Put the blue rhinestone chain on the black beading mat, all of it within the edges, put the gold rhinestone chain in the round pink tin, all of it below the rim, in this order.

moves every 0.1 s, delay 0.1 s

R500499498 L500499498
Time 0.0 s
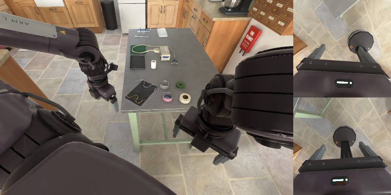C549 R536597282500600500579500439110e578492225 L458623340500600500579500439110e407515299

L500499499
L501500501501499499500
L502501505501498498500e496508503
L503502509501497497500e493514505
R500500499 L504503513501495495500e491518505
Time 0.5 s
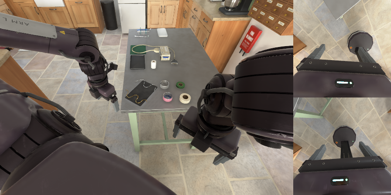C549 R536597282500600500579500439110e578492225 L458623341502600501580499440110e407516299

L506505516502494494500e490522506
L507507519502493493500e490527508
L509509522502493493500e491531510
L511512523501492493500e492535512
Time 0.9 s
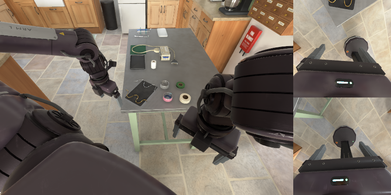C549 R536598282500600500579500439110e578492225 L461626349510599503585493447110e402526302

L513514523500492492500e496539514
L517517523500493492500e498541515
L521520523500493493500e505541519
L526521522499494494500e511541523
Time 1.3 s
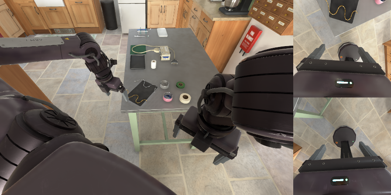C549 R536597282500600500579500439110e578492225 L466632360522598505589482457110e400542307

L530522520498496495500
L535521518498498496500e522539526
L539521516499499498500e529534527
L544517516500500499500e535530527
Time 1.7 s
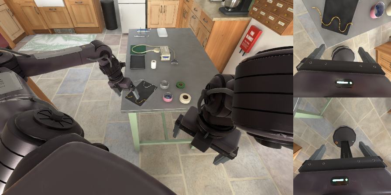C549 R536597282500600500579500439110e578492225 L480643369529596503590474464110e407560317

L546514513500501501500e539524526
L546511511500503502500e543519525
L546506511501504503500e546513523
L545502510503504504500e546507520
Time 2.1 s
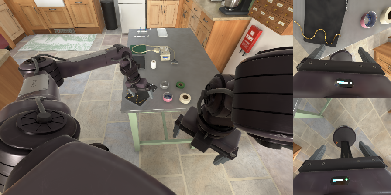C549 R536597282500600500579500439110e578492224 L499650376528596501589474462110e424570329

L543497509504505505500e546501517
L540493509505505505500e546497515
L537490509506505505500e544493512
L532488509506504505500e539492508
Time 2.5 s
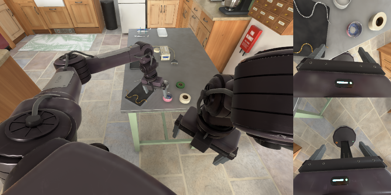C549 R536597282500600500579500439110e578492224 L518650381522597504587482455110e443571336

L528486508506504505500e537491506
L523485507506503505500e533490504
L519486506506503504500e526489502
L515488504505502503500
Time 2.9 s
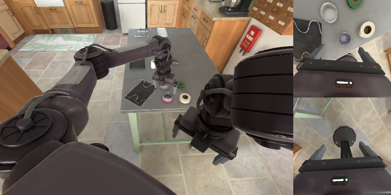C549 R536597282500600500579500439110e577492224 L531644385515598512585493448110e458567339

L511490503504501502500
L506493501503501502500
L503496500
hold
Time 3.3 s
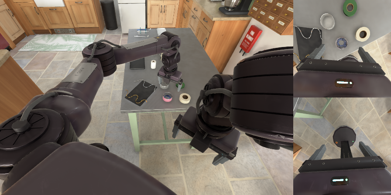C549 R535597282500600500579500439110e577492225 L536640388511598517584500446110e464564340

hold
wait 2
L500499497
L500498496
hold
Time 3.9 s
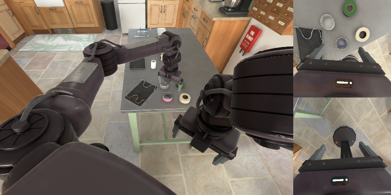C549 R535597282500600500579500439110e577492225 L536640387511598518584500446110e465564340

hold
hold
L500503498500500500460
L500509499500500500460
L500518499500500500460
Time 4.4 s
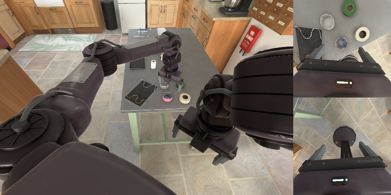C549 R535597282500600500579500439110e577492225 L536641387511598517584500446110e465564340

L500525499
L500529499500500500460
L500527499500500500460
L500520499501500500460
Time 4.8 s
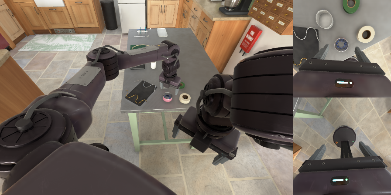C549 R535597282500600500579500439110e577492225 L537651387511598517584500446079e466569339

L500512498501500500460
L500505498500500499464
hold
hold
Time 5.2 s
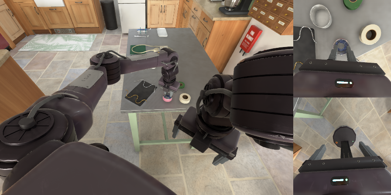C549 R535597281500600500579500439110e577492225 L537658387511598517584500446021e467572338

hold
hold
L499500499
L499501499
L499502499
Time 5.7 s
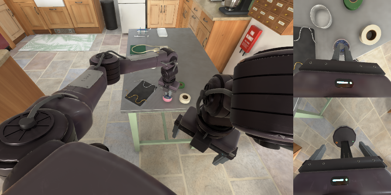C549 R535597282500600500579500439110e577492225 L536658388512598517584499446014e467572338

L499503498
L499504498
L500504498
L500504498
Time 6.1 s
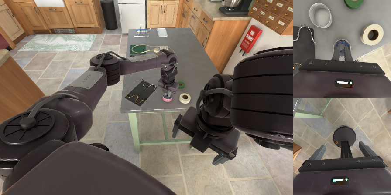C549 R535597282500600500579500439110e577492225 L536660388512598517584499446014e467573338

L500504498501500500516
L500504499
L500504499
L500504498
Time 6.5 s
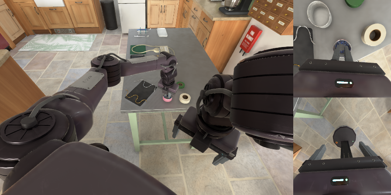C549 R535597282500600500579500439110e577492225 L536663388512598518584500446014e467574338

L500505498
L500505498
L500504498
L500504498
